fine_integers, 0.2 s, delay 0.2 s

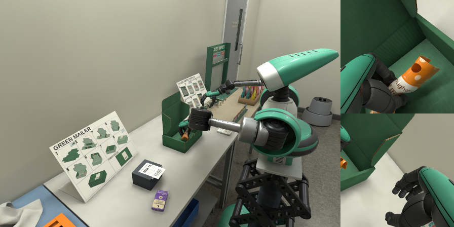R 492 -295 183, 24 9 -97, 89 37 26, 35, tips 15 22 125, 21 71 125, 4 72 125, -12 73 121, -27 74 109. L 547 -58 44, -2 0 -100, -100 10 2, 0, tips 15 -30 125, 20 -44 123, 4 -46 125, -13 -47 122, -28 -49 110. Base. Camera 54 990 758, 46 -78 -43, -86 -50 -1
49175,-29495,18341,16507,24691,3148,3520,1499,2164,12481,2121,7144,12538,434,7224,12546,-1207,7285,12118,-2749,7421,10911,54675,-5760,4358,21015,-23160,-128,26,1524,-2979,12491,2033,-4402,12332,414,-4607,12470,-1287,-4714,12206,-2776,-4870,10959,0,0,0

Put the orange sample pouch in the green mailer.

49168,-29515,18340,16508,24690,3146,3506,1508,2214,12440,2133,7127,12550,435,7180,12547,-1209,7280,12121,-2759,7421,10910,54651,-5628,1606,21027,-23180,-64,10,1517,-3176,12460,2056,-4625,12393,414,-4611,12469,-1280,-4680,12192,-2752,-4847,10950,1,-1,1
